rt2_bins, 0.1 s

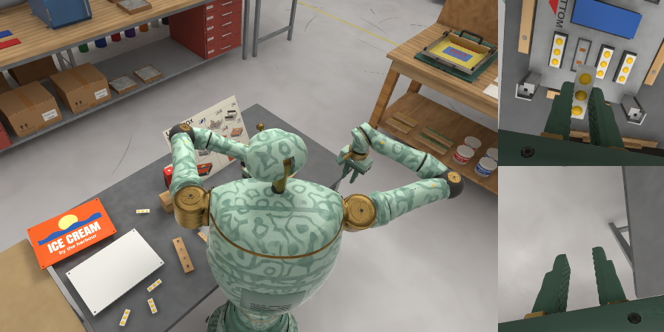R 317 -307 314, -1 0 -100, 70 71 0, 25. L 350 39 153, -1 1 -100, 68 73 0, 17. Base. Camera -571 113 1305, 68 -3 -73, 1 -100 5

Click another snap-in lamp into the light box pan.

0 128 128 128 128 128 128 197 128 128 110 128 128 127 255 128 128 128
